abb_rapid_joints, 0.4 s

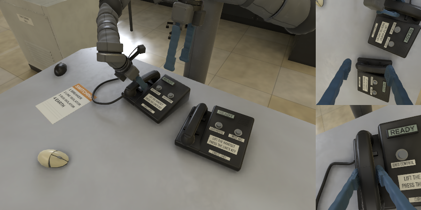R joints 53 20 -60 67 132 -141 -64, 479 -134 59, -52 10 -85, 31 95 -7, 34. L joints 71 21 -62 99 114 -134 17, 559 54 271, 20 -5 -98, -97 17 -20, 80. Camera 1063 217 604, -64 -29 -71, -42 91 1
T_ROB_R: MoveAbsJ [52.8,20.5,-59.9,67.3,132.4,-140.9,-64.4], vmax, fine, tool0;
T_ROB_R: g_MoveTo 33.7;
T_ROB_L: MoveAbsJ [71.1,21.2,-62.2,98.9,114.3,-134.1,17.1], vmax, fine, tool0;
T_ROB_L: g_MoveTo 80.0;

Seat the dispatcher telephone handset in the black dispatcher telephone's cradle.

T_ROB_R: MoveAbsJ [53.0,20.6,-60.2,67.4,132.8,-141.0,-64.1], vmax, fine, tool0;
T_ROB_R: g_MoveTo 44.8;
